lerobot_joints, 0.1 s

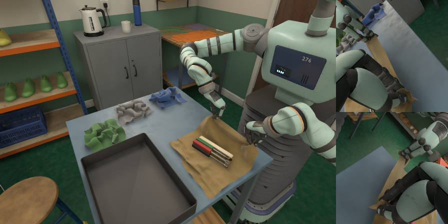R joints 65 56 -52 113 121 -78 -8, 417 -79 95, -8 0 -100, -8 100 1, 0, tips 13 25 103, 18 36 103, 3 35 104. L joints 45 42 -30 122 106 -99 17, 398 80 79, -7 0 -100, -15 99 1, 0, tips 13 -24 104, 17 -36 103, 5 -35 104. Torso joints 200. Base. Camera 904 330 576, -42 -68 -60, -85 53 -1
{"right_j1.pos": 65.3, "right_j2.pos": 55.6, "right_j3.pos": -52.2, "right_j4.pos": 113.0, "right_j5.pos": 120.5, "right_j6.pos": -77.8, "right_j7.pos": -8.0, "right_grip.pos": 0, "right_thumb_x.pos": 12.9, "right_thumb_y.pos": 24.7, "right_thumb_z.pos": 103.5, "right_index_x.pos": 17.7, "right_index_y.pos": 35.8, "right_index_z.pos": 103.2, "right_middle_x.pos": 3.2, "right_middle_y.pos": 34.9, "right_middle_z.pos": 103.7, "left_j1.pos": 45.1, "left_j2.pos": 42.1, "left_j3.pos": -30.2, "left_j4.pos": 121.5, "left_j5.pos": 106.3, "left_j6.pos": -99.4, "left_j7.pos": 16.6, "left_grip.pos": 0, "left_thumb_x.pos": 13.2, "left_thumb_y.pos": -24.4, "left_thumb_z.pos": 103.8, "left_index_x.pos": 17.1, "left_index_y.pos": -36.0, "left_index_z.pos": 103.3, "left_middle_x.pos": 5.3, "left_middle_y.pos": -34.9, "left_middle_z.pos": 104.1, "t1.pos": 199.7, "forward.pos": 0.0, "left.pos": 0.0, "turn_left.pos": 0.0}

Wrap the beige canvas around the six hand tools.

{"right_j1.pos": 67.5, "right_j2.pos": 54.3, "right_j3.pos": -52.4, "right_j4.pos": 108.6, "right_j5.pos": 124.6, "right_j6.pos": -80.4, "right_j7.pos": -10.0, "right_grip.pos": 0, "right_thumb_x.pos": 14.9, "right_thumb_y.pos": 41.8, "right_thumb_z.pos": 97.6, "right_index_x.pos": 15.9, "right_index_y.pos": 26.4, "right_index_z.pos": 97.9, "right_middle_x.pos": 4.4, "right_middle_y.pos": 31.7, "right_middle_z.pos": 101.4, "left_j1.pos": 47.2, "left_j2.pos": 42.3, "left_j3.pos": -30.2, "left_j4.pos": 118.6, "left_j5.pos": 108.4, "left_j6.pos": -99.7, "left_j7.pos": 16.3, "left_grip.pos": 0, "left_thumb_x.pos": 15.0, "left_thumb_y.pos": -41.3, "left_thumb_z.pos": 98.5, "left_index_x.pos": 15.8, "left_index_y.pos": -25.1, "left_index_z.pos": 97.4, "left_middle_x.pos": 3.7, "left_middle_y.pos": -31.9, "left_middle_z.pos": 101.3, "t1.pos": 199.7, "forward.pos": -0.2, "left.pos": 0.0, "turn_left.pos": 0.0}
